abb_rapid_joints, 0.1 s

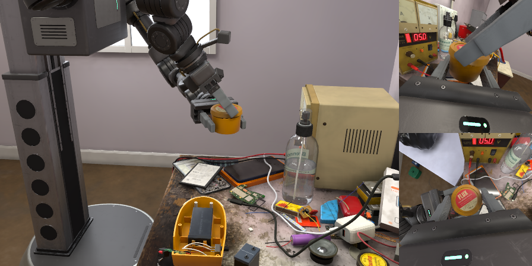R joints 115 -10 134 133 70 -34 -45, 504 -309 147, 58 15 -80, 26 -97 0, 71. L joints 37 -11 -70 71 -2 -7 -149, 503 -315 102, 39 -92 -6, -92 -39 0, 64. Torso joints 673. Camera 538 -1134 412, -11 92 -38, 99 12 0
T_ROB_R: MoveAbsJ [115.4,-10.0,134.2,133.3,69.7,-33.9,-44.8], vmax, fine, tool0;
T_ROB_R: g_MoveTo 70.7;
T_ROB_L: MoveAbsJ [36.7,-10.7,-69.6,70.6,-2.0,-6.9,-149.3], vmax, fine, tool0;
T_ROB_L: g_MoveTo 64.1;
Set_torso [673.4];

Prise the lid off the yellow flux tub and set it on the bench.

T_ROB_R: MoveAbsJ [117.7,-10.4,133.6,134.2,69.4,-32.0,-44.5], vmax, fine, tool0;
T_ROB_R: g_MoveTo 60.7;
T_ROB_L: MoveAbsJ [36.6,-10.7,-69.7,70.6,-2.0,-6.8,-149.3], vmax, fine, tool0;
T_ROB_L: g_MoveTo 54.1;
